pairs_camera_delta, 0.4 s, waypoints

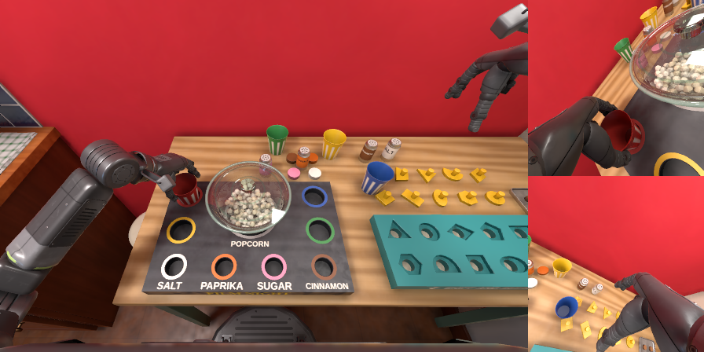R 402 -138 449, 0 62 78, 18 -77 61, 96, tips 15 -10 123, 23 101 126, 6 105 125, -10 40 66, -21 39 60. L -223 29 618, 0 62 79, -42 71 -56, 70, tips 14 -7 124, 24 -100 126, 6 -85 125, -10 -42 59, -21 -41 54. Base. Head 0 52. Camera 1472, 0 -62 -78

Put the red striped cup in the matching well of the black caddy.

R: position x=-41 y=-4 z=+68 rotation rx=-0.1 ry=-2.4 rz=-2.9 grip=-13 thumb thumb_x=+0 thumb_y=+9 thumb_z=+3 index index_x=+0 index_y=-1 index_z=+0 middle middle_x=+0 middle_y=-6 middle_z=+0 ring ring_x=+0 ring_y=+0 ring_z=+0 little little_x=+0 little_y=+0 little_z=-1 | L: position x=+0 y=-3 z=-5 rotation rx=-0.1 ry=+0.0 rz=+0.0 grip=+5 thumb thumb_x=+0 thumb_y=+3 thumb_z=+0 index index_x=+0 index_y=-2 index_z=+0 middle middle_x=+0 middle_y=-3 middle_z=+0 ring ring_x=+0 ring_y=+0 ring_z=+0 little little_x=+0 little_y=+0 little_z=+0 | base forward=+0 left=+0 turn_left=+0.0 | head pan=+0.0 tilt=-0.1
